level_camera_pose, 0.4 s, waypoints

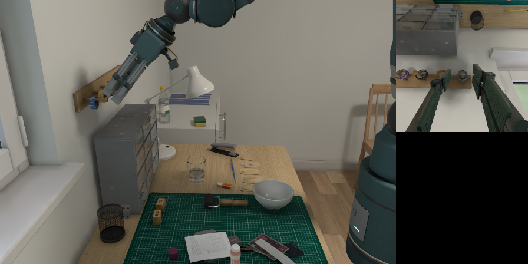R -246 252 1009, -64 77 5, -8 0 -100, 62. Camera 1474, 0 36 93, 100 1 0
R438563502436577505492500400062

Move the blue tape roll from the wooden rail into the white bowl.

R422571503436577504493500400062
